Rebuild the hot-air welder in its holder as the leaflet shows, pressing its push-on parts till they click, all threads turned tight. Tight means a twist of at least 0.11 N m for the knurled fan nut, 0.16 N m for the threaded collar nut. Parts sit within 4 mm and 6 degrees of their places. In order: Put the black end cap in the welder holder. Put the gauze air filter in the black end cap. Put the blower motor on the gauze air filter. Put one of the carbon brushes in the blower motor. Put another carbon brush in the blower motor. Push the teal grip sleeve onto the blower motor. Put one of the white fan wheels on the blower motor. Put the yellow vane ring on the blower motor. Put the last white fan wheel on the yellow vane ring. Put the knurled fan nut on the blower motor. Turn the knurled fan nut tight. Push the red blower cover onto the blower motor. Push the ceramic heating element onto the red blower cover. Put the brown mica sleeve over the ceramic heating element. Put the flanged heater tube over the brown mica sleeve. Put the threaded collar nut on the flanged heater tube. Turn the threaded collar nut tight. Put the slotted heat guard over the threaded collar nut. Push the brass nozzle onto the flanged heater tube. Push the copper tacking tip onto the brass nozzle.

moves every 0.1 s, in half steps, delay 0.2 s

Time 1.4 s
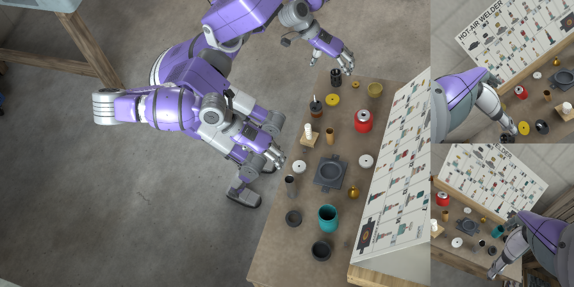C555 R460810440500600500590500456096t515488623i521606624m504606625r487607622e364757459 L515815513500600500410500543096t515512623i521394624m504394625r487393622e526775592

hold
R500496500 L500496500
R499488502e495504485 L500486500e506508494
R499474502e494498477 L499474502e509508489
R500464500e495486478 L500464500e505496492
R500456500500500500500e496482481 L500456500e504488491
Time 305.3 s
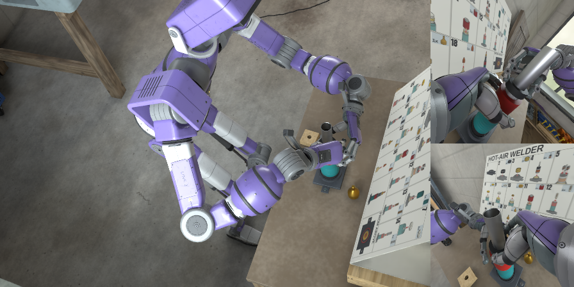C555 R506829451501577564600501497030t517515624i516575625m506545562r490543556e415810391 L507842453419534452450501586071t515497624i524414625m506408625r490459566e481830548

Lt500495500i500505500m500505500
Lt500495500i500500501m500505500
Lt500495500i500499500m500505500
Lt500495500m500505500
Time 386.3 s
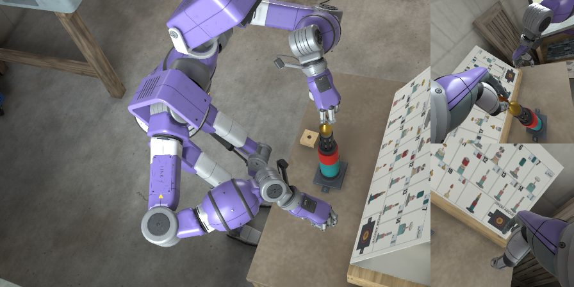C555 R494830393500600500593500464043t515507624i515586625m507544575r490540566e399783378 L506793452502600496467504594007t515466624i525446625m508443625r490457556e515789536

L500516500
L500520500
L500524500t503473489i497510496m496517491
L499526502
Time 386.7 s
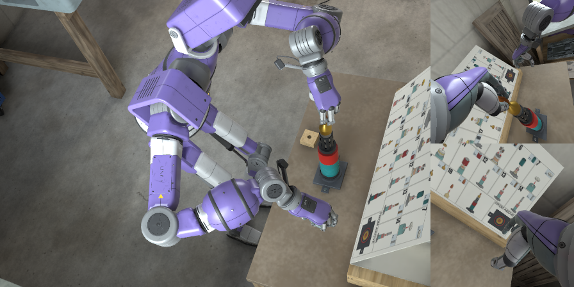C555 R494830393500600500593500464043t515507624i515586625m507544575r490540566e399783378 L506795452502600496467504594007t515467624i525446625m509443625r490457556e515791536

L499526502
L500522500
L500518500t505473489i497508497
L500512500
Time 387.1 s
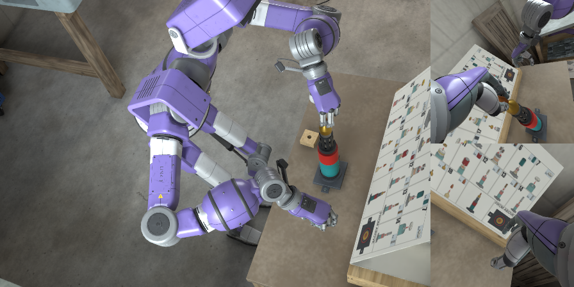C555 R493830393500600500593500464043t515507624i515586625m507544575r490540566e399783378 L506797452502600495467505594007t514467624i525447625m510443625r490457556e514792537

L500506500
hold
hold
Lt506473489
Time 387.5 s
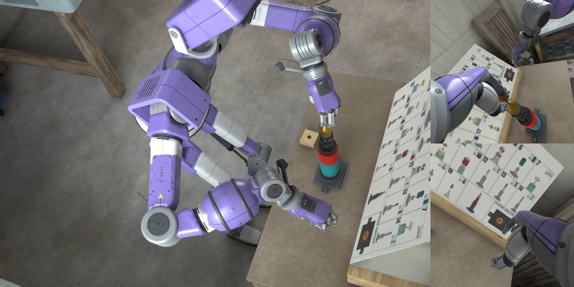C555 R493830393500600500593500464043t515507624i515586625m507544575r490540566e399783378 L506797452502600496467504594007t515467624i525446625m509443625r490457556e514792537

hold
hold
L500500500500500500500m496518490
hold
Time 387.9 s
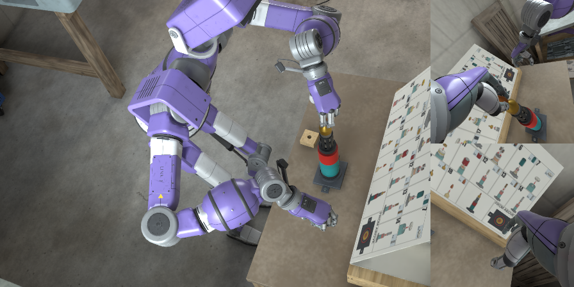C555 R493830393500600500593500464043t515507624i515586625m507544575r490540566e399783378 L506797452502600496467504594007t516467624i525446625m509443625r490457556e514792537

Lt505473489i497509496m497517491
Li497511495m502509495
Lt498477490i496513494m501510495
Lt493477490i495516493m498512493
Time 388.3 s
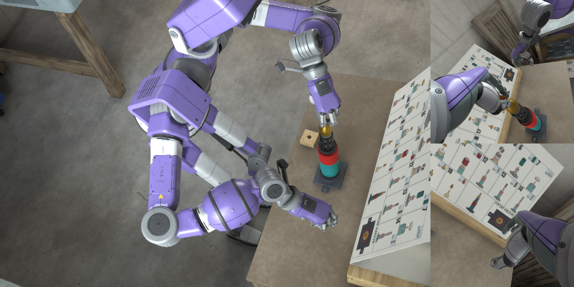C555 R494830393500600500593500464043t515507624i515586625m507544575r490540566e399783378 L506797452502600496467504594005t525464623i526443626m507447624r490457556e514792537

Lt495482493i496513495m499509495
L500504500t499493498i499505499m500504498
L500506500t501500500i501499500m500499500
L499506502t501501500i500498500
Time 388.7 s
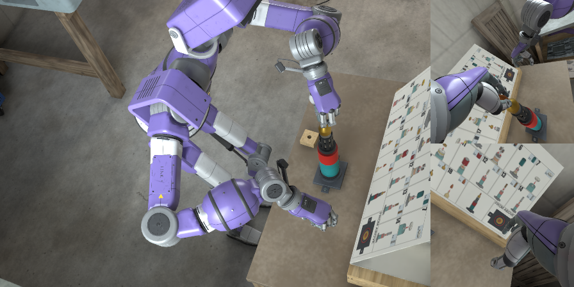C555 R494830393500600500593500464043t515507624i515586625m507544575r490540566e399783378 L506797452502600496467505594005t523465623i525443626m505447624r490457556e514792537

L500506500t501501500i500497500m501498500
Lt500502500i500498500m501497500
Lt499505500i500494500m500493501r500501501
Lt494512500i499490499m500485501r500502505
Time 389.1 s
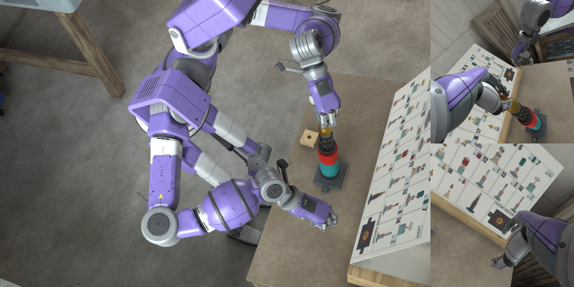C555 R494830393500600500593500464043t515507624i515586625m507544575r490540566e399783378 L506798452502600496467504594010t525467624i526440626m506444624r490457556e514792537

L500498500t492510501m500485501r500501505
L499484502t493505501i498495500m500492501r500501505
L499466502t496500500m500499500r500501505
L501448506502502501500t498498500r500501504
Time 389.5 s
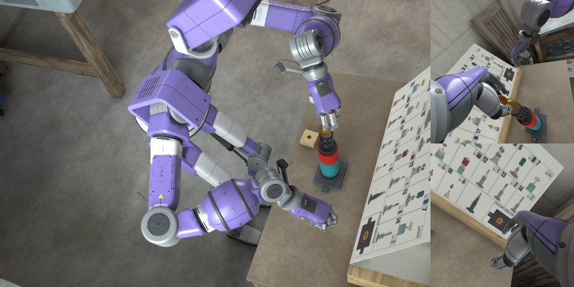C555 R494830393500600500593500464043t515507624i515586625m507544575r490540566e399783378 L506797453502600496467504594033t518477624i525431625m507429625r490458561e514792537

L505436515r500501503
L512444536500504500500
L523460560500506500500t499500500
L534490584502508501500
